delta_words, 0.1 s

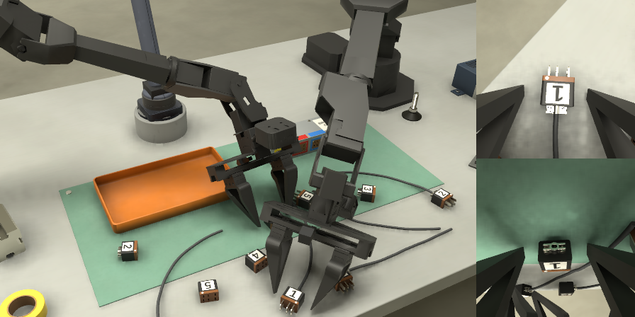R 55 561 628, 31 80 -51, 86 0 52, 52. L 80 564 476, -27 84 -48, -87 0 50, 52. Camera 577, 0 59 81, 100 0 0

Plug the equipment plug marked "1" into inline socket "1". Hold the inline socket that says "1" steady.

R right 1 tipaway 0 open 1 L down 1
